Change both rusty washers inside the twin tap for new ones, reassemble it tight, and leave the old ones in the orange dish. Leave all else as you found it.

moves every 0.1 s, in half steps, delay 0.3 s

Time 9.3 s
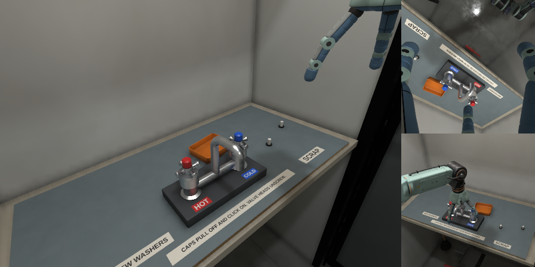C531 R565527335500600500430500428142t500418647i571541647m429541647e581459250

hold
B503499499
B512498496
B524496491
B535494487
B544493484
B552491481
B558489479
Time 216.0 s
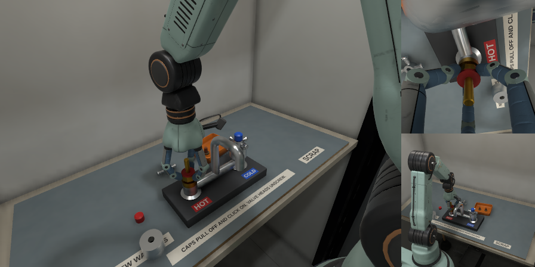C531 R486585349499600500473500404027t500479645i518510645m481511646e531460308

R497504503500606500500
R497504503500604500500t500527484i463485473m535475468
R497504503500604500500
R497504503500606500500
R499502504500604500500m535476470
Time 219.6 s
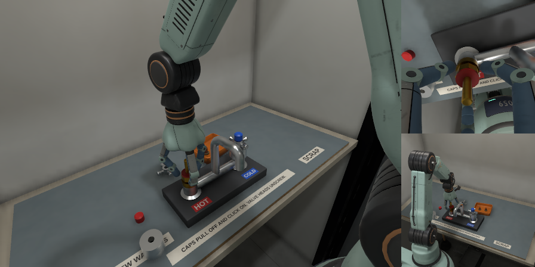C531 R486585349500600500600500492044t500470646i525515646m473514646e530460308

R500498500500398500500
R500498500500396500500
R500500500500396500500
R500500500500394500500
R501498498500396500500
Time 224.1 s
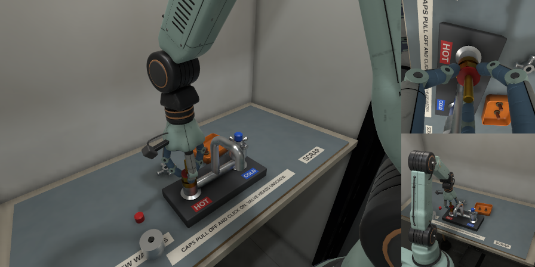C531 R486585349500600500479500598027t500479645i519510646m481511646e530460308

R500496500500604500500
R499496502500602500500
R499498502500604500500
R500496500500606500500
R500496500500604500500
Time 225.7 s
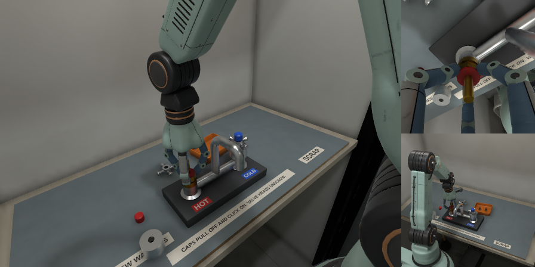C531 R486585349500600500585500448027t500478645i519511646m481511646e530460308

hold
Rt500522489i472485481m528484481
Rt500525486i469483477m532482477
R500494500t500528484i466481473m535480473
R500500500t500529482i464480471m536480471
hold
Rt500529483
hold
Rt500518491i476486485m524486485
R502494501500498500500t500503499i495497499m505497499
R502492501500494500500t500498500i501501500m499501500
R500494500500492500500t500497500i503502500m497502500
R500496500500478500500t500495499i506503499m495503499
R500498500500440500500t500493500i506504500m495503499
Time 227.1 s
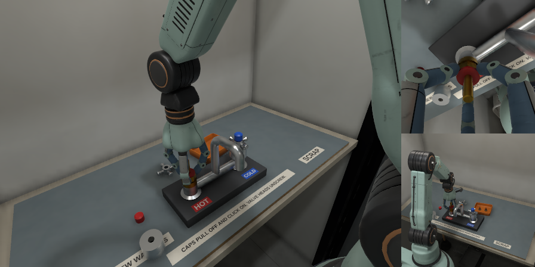C531 R486585349500600500586500449030t500477646i520511646m480511647e530460308

R500500500500408500500t500495501i505503500m496503500
R500502500500398500500
R500502500500396500500i501500501
R500500500502396501500
R500500500502396501500
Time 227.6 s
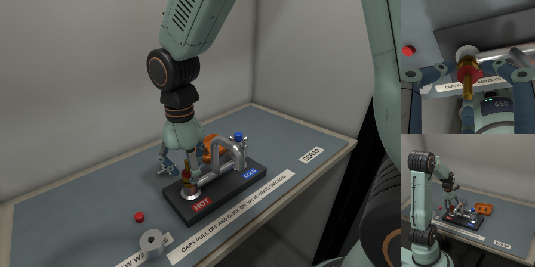C531 R486584349500600500600500498045t500470646i526515646m474515646e531460307

R500500500500396500500
R500500500498394499500
R500500500500394500500
R500500500500396500500
R500500500500396500500
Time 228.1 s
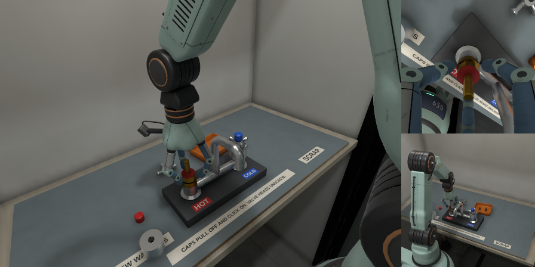C531 R486584349500600500556500583045t500469646i527515647m473516646e531460307

R500500500500394500500
R500500500500394500500
R500500500500398500500
R500500500500396500500
R500500500500396500500
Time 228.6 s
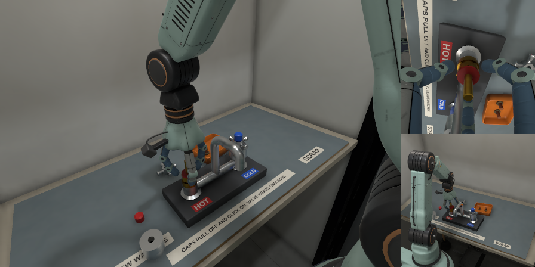C531 R486584349500600500462500592045t500469646i527515647m473516646e531460307

R500500500500396500500
R500500500500396500500
R500500500500394500500
R500500500500396500500
R500500500500396500500
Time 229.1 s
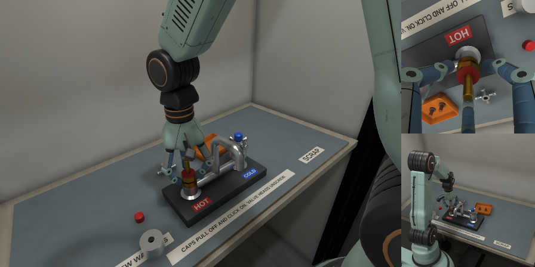C531 R486584349500600500402500520045t500469646i527515647m473516646e531460307

R500500500500394500500
R500500500500394500500
R500500500500406500500
R500500500502428501500
R500498500502452501500
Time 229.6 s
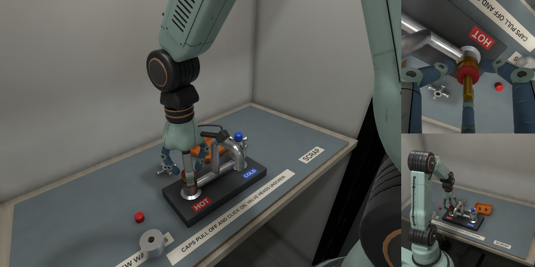C531 R486584349500600500430500428045t500469646i527515647m473516646e531460307

R500498500500478500500
hold
hold
hold
hold
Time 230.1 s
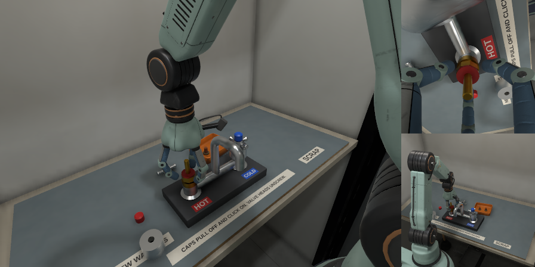C531 R486584349500600500471500404045t500469646i527515647m473516646e531460307

R500504500
hold
hold
hold
R500500500500502500500t500509500i491495499m507496500
R500500500500504500500t500511500i489494499m509494500
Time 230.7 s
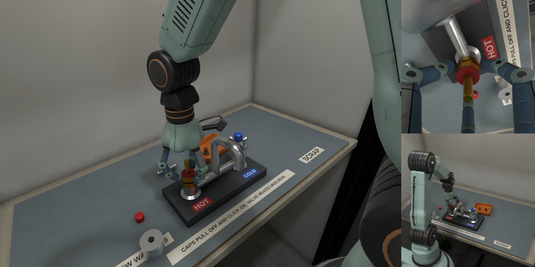C531 R486585349500600500471500404045t500469646i527515647m473516646e531460308

Rt500511500i489494500m510494500
R500500500500506500500t500503499i495497498m504497498
R500502500500528500500t500513493i483490490m515491491
R500502500500554500500t500522488i473484481m526485483
R500500500500578500500t500522488i472485481m526484483
R500498500500594500500m524484484
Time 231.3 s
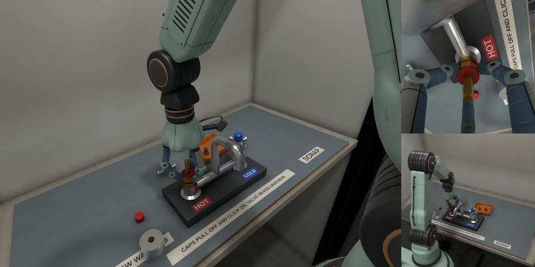C531 R486585349500600500468500405031t500477647i520512648m480512647e531460307

R500498500500600500500t500523488i472484481m526483483
R500498500500604500500m526483482
R500498500500606500500t500525485i469482477m529481478
R500498500500606500500t500528483i466480473m532479475
R502498501500604500500t500530481i465479471m533478473
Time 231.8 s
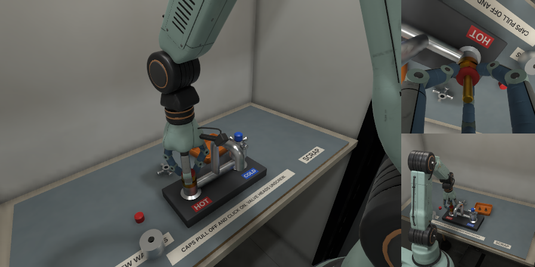C531 R486585349500600500413500451027t500478646i519511646m481512645e530460308

R502498501500604500500
R500498500500604500500t500529482
R500498500500604500500
R500498500500604500500
R500498500500604500500
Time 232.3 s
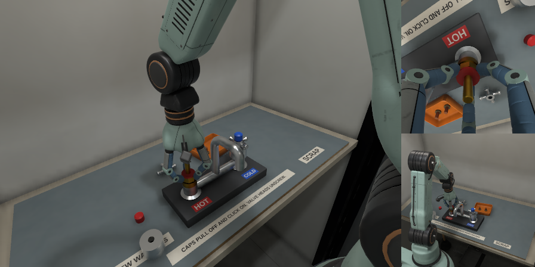C531 R486585349500600500411500546027t500479645i519511645m482512645e530460308

R500498500499604502500
R500498500499604502500
R500498500500604500500
R500498500500604500500m532477474
R501498498500604500500
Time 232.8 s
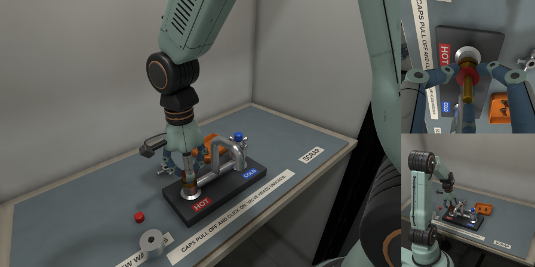C531 R486585349500600500489500599027t500479645i519511645m482512645e530460308

R501498498500604500500
R500498500500602500500
R500498500499604502500
R500498500499604502500
R500498500500604500500
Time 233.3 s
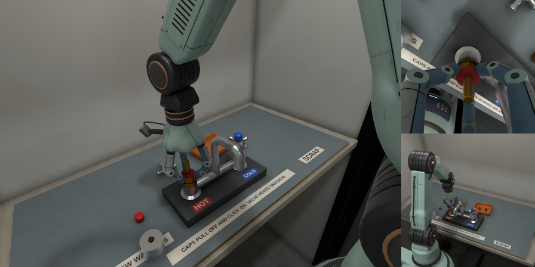C531 R486586349500600500577500564027t500479645i519511645m482512645e530460308

R500498500500602500500
R500498500500598500500m531476474
R500498500500560500500
hold
Rt500525486i471482479m526479480
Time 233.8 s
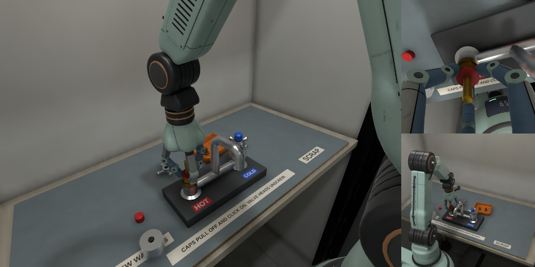C531 R486586349500600500596500472027t500479645i518511645m482512645e530460308

Rt500521489i475485484m522482485
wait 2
R498498499500498500500t500511495i487491493m512490494
R498498499500496500500t500501500i499500500m501500500
R498498499500494500500t500498500i502501500m498501500
R500498500500486500500t500496500i503502500m497502500
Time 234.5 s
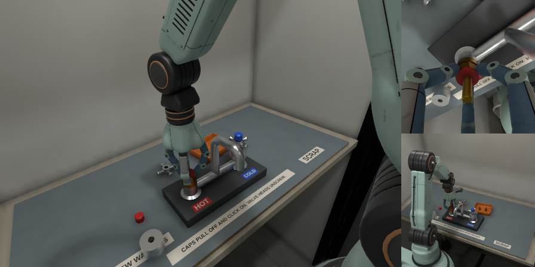C531 R486586349500600500586500448027t500478646i518511645m481511645e530460308

R500500500500452500500t500494500i505503500m495503500
R500500500500416500500t500494500i506503500m495503500
R500500500500398500500m496502501
R500500500500394500500
R500500500500396500500
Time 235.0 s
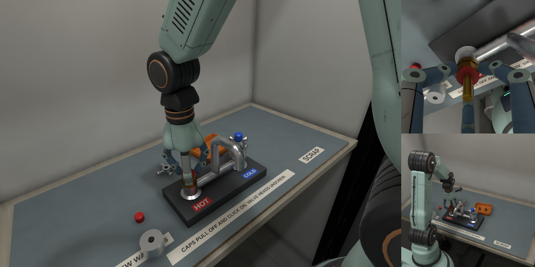C531 R486585349500600500594500465037t500473646i522513646m478513646e530460308

R500500500500396500500
R500500500500396500500
R500500500500396500500t500500501
R500500500499396502500
R500500500499396502500
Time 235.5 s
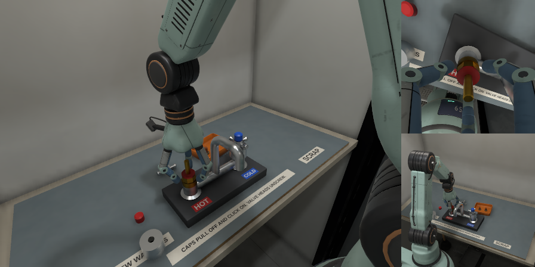C531 R486585349500600500581500558046t500469646i527516646m474515647e530460308

R500500500500396500500
R500500500500394500500
R500500500500396500500
R500500500500394500500
R500500500500396500500
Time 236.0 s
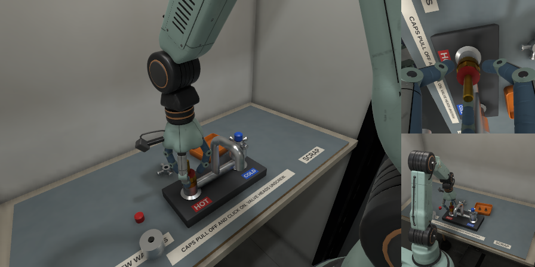C531 R486585349500600500497500600046t500469647i527516646m474515647e530460308

R500500500500394500500
R500500500500396500500
R500500500500396500500
R500500500500396500500
R500500500500396500500
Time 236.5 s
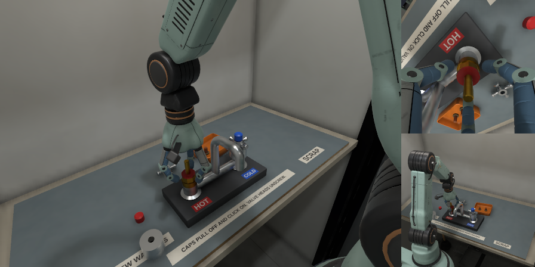C531 R486585349500600500415500552046t500469647i527516646m474515647e530460308

R500500500500396500500
R500500500502394501500
R500500500502396501500
R500500500501402498500
R500500500501422498500
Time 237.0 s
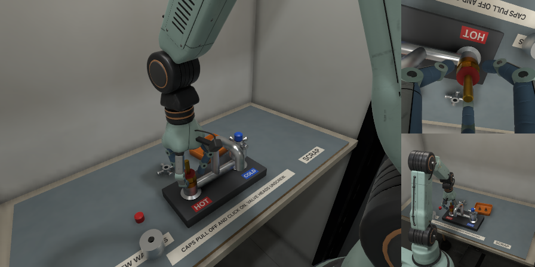C531 R486585349500600500409500458046t500469647i527516646m474515647e530460308

R500500500500444500500
R500500500500472500500
R500500500500490500500
hold
hold
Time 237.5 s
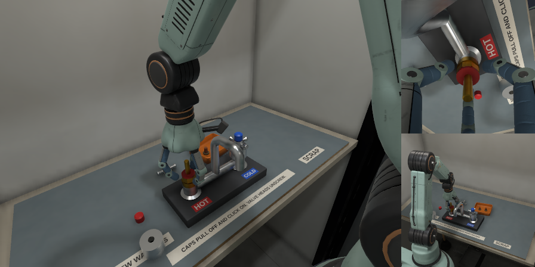C531 R486585349500600500467500406046t500469647i527516646m474515647e530460308

R502500501500504500500t500507500i496498501m505497500
Rt500513500i491494501m510494500
R500500500500504500500t500513499i490494500m510494500
R498500499500506500500t500506500i490494500m505497500
R498500499500528500500t500508497i492496497m508495497
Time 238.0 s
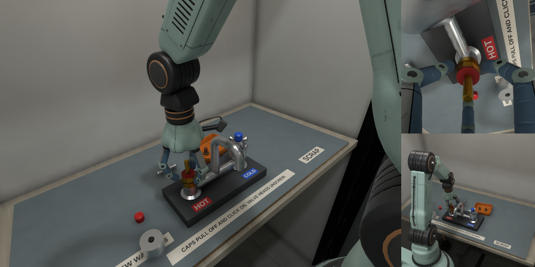C531 R486585349500600500470500404044t500471647i527515646m474515647e530460308

R500500500500554500500t500521490i477487486m523486486
R500502500500580500500t500532481i464481472m536479472
R500500500500598500500t500533480i463480471m537478470
R498498499500604500500t500526485i469485479m530480478
R498498499500604500500t500529483i466483475m533478474
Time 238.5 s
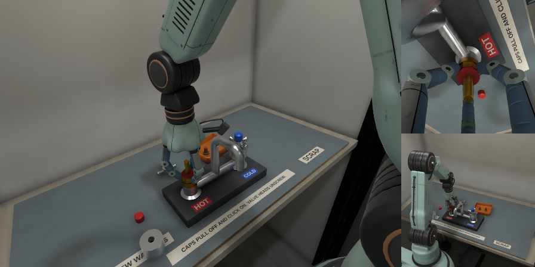C531 R486585349500600500450500413028t500478648i520510647m481512647e530460308

R498498499500604500500t500532480i463481471m536477470
R499498502499606502500t500533479i462480469m538476467
R499498502500606503500i462481469
R499498502500606500500
R499498502500604500500
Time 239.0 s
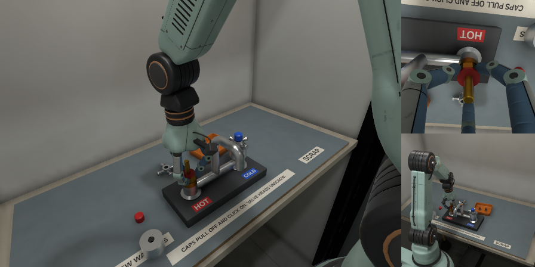C531 R486586349501600500400501491027t500480647i519510646m481512647e530460308

R499498502500602500500
R499498502500578500500
R500498503500554500500
R500498503502542501500i461482469m537475467
R500498503502540501500
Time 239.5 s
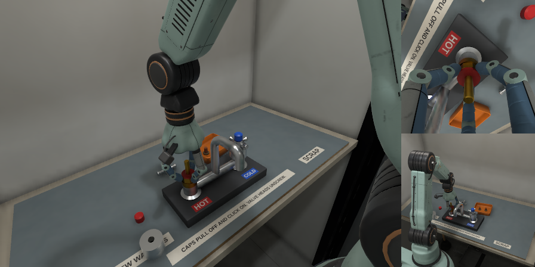C531 R486586348500600500437500578026t500480647i519510646m481512646e530460308

R500498503500540500500
R500498503500538500500
R502498501500538500500
R502498501500540500500
R502498501500540500500
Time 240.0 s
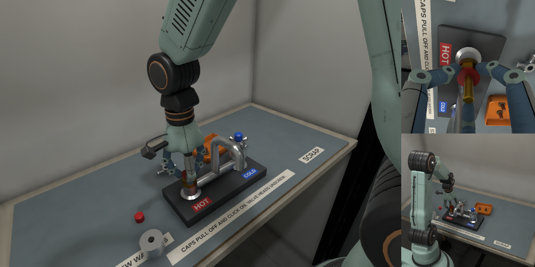C531 R486586348500600500477500597026t500480646i519510646m481512646e530460308

R502498501501540498500
R502498501501540498500i461483469m536474468
R502498501500540500500
R503498503500540500500
R502498501500538500500
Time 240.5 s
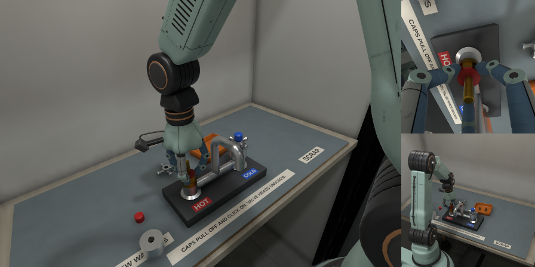C531 R486586348500600500514500599026t500480646i520509646m482512646e530460308

R502498501500528500500i459485469m535473467
R502498501500520500500
R502498501500516500500
R502498501500516500500
R502498501500514500500i457488469m534470467
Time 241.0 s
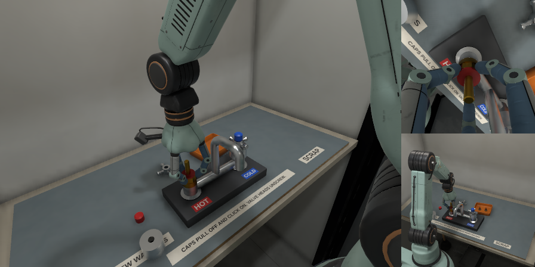C531 R486586349500600500545500589026t500480646i520508646m482513646e530460308

R500496503500514500500
R500496503500516500500
R500500500500498500500i456491469m532468467
hold
Ri456492469m531467468
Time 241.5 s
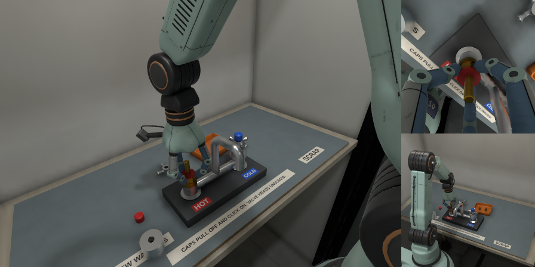C531 R486586348500600500556500583026t500480646i522506646m484514646e530460308

hold
hold
R502500501500500500500t500525486i463491477m529473476
R502500501500498500500t500509496i487496495m510490495
Rt500499500i501500500m499501500
R500496500t500497500i502502500m497502500
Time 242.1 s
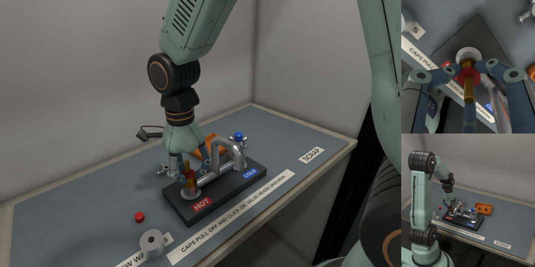C531 R486586348500600500554500584026t500480646i521507646m483514646e530460308

R500484500t500496500i503503500m496502500
R500470500t500483500i512511500m484506500
R500458500t500478500i515513500m481507500
R500450500t500484500i511510500m485505500
R500446500t500494500
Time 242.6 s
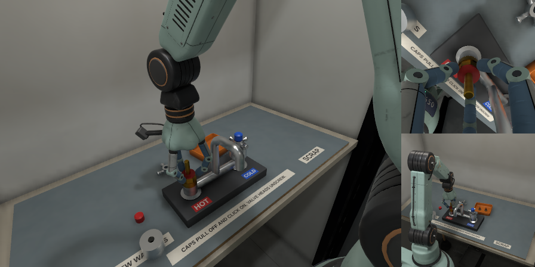C531 R486583349500600500553500585036t500475647i525509647m480516646e531460307

R500446500
R500446500i500501500m499500500
R498450499500498497500
R492458491501492498500
R487470478500484500500
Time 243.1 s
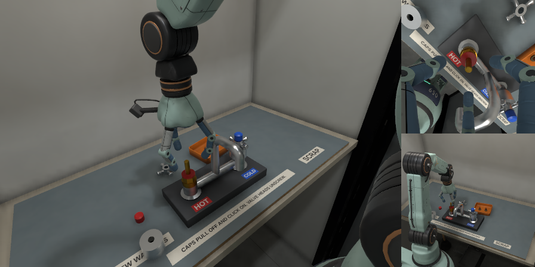C531 R486569348499600500553500585070t500457647i538521647m463522647e538457301

R480496468500476500500
R474526460498468499500
R464554446498458499500
R456572431500448500500
R456584426499444502500
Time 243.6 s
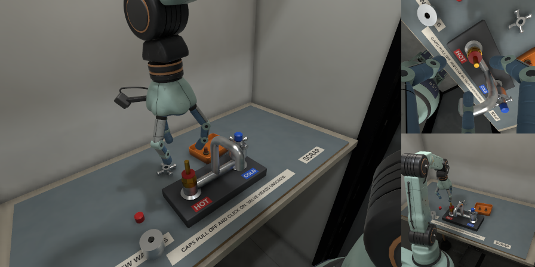C531 R482563343500600501540499591070t500457647i537521647m463522647e541455297

R459590431499448502500
R461592435499452502500
R464590440499456502500
R473566458499468502500
R484544473499478502500
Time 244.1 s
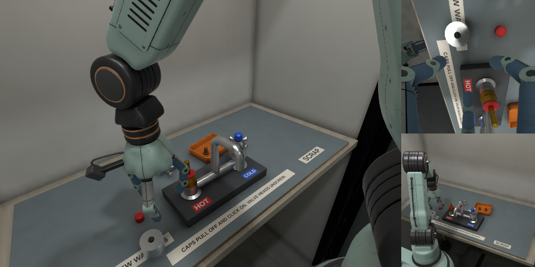C531 R471584325501600500494500600070t500457647i537521647m463522647e529459301

R495520488
hold
R500500500
hold
hold
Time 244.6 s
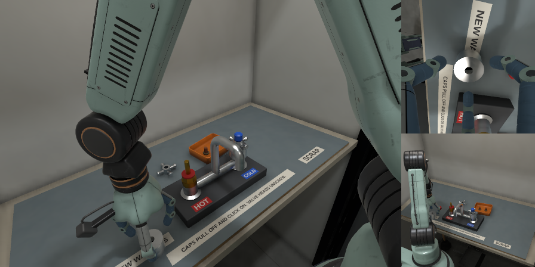C531 R466597317501600500472500596070t500457647i537521647m463522647e515464303

R500514500t500504499i495497499m504497499
R500526500t500516496i481489495m518489495
R499530502t500506499i493496499m507496499
R500526500t500498501i503502501m498501501
R500516500i509506502m492505503
Ri506504501
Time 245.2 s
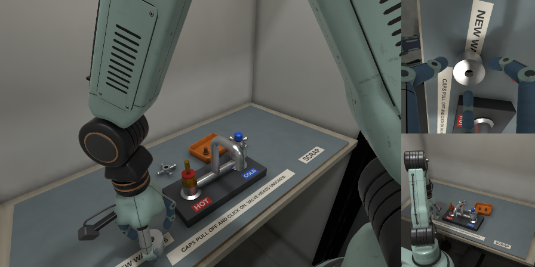C531 R466600317500600500473500596057t500462646i531518646m468518645e513466304

Ri502501500
hold
Rt500506500i495497500m506497500
R500502500t500512500i490494500m511494500
Rt500512500i490494500m511494500
Ri490494500m510494500
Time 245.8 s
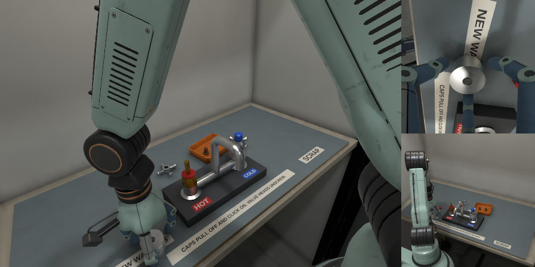C531 R466604317500600500473500596063t500461647i534520646m465520647e510467305

Rt500502499i499500500m502498499
Rt500510496i490494495m512493494
R498500499t500518493i480488490m522487489
R498486499t500524490i473484485m528483484
R500466503500498500500t500523490i473485486
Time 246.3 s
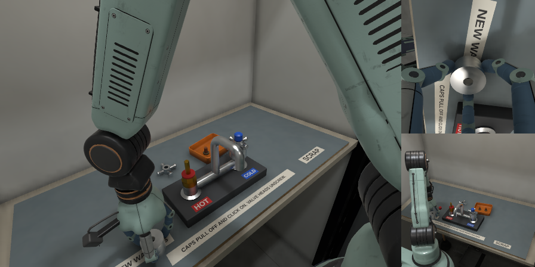C531 R466604317500600500473500596045t500470648i527515647m474516648e510467305

R510444513500490500500
R516426527500480500500
R527420542500468500500
R534418555500458500500
R538416564501452498500
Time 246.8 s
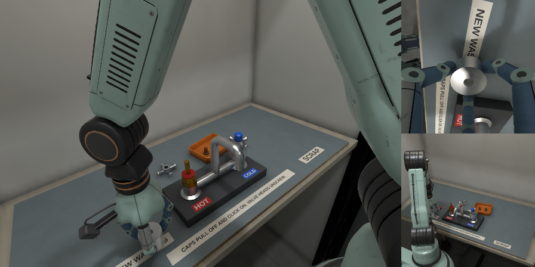C531 R466597318500600500470500595042t500472646i526515646m475515646e516464304

R541414569501448498500
R544422569501446498500
R542436568501446498500
R536454560501452498500
R528474550501462498500
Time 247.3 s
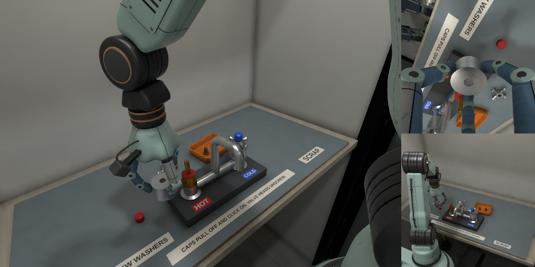C531 R476574333500600500435500576042t500472646i526515646m475515646e535457299

R521504537501474498500
R515530523501482498500
R507544511
R500550503500498500500
R499544502
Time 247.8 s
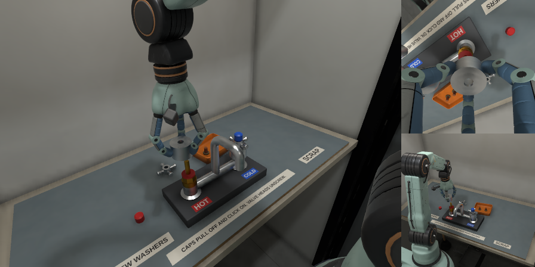C531 R485564347500600500411500545042t500472646i526515646m475515646e540456298

R500534500
R500518500
R500506500
hold
hold
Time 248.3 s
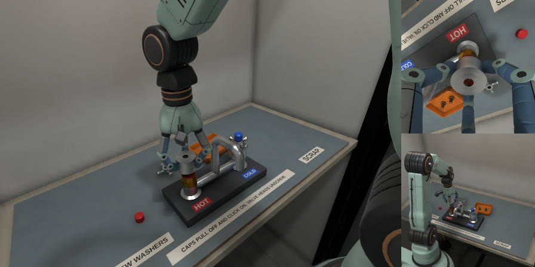C531 R486576349500600500409500541042t500472646i526515646m475515646e535458303

hold
R501500498
R501502498
R501506498
R501508498
R500510500
R500510500
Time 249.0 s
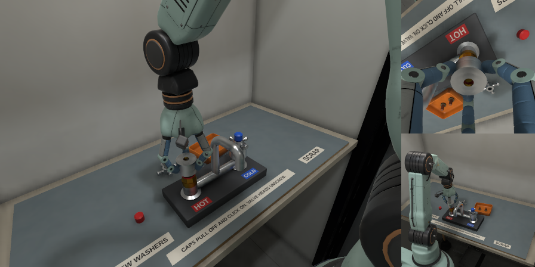C531 R486577349500600500409500541042t500472646i526515646m475515646e535458304

R500512500
R500512500
R500510500
R500510500
R500510500
